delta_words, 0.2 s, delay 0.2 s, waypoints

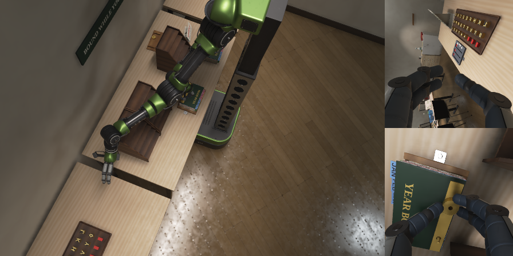R 74 1639 819, 0 100 0, -100 0 0, 15, tips 0 -16 144, 12 14 146, -12 18 147. L -305 1423 249, -12 37 -92, -1 93 38, 18, tips 0 18 146, 12 -17 147, -12 -17 147. Base. Camera 1723, 7 94 35, 100 -7 0

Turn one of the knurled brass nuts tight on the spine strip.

R right 0 ccw 2 close 2t500499500i500501500m500501500 L away 1 tipaway 0 open 1t500500500i500500500m500499499 B501500500
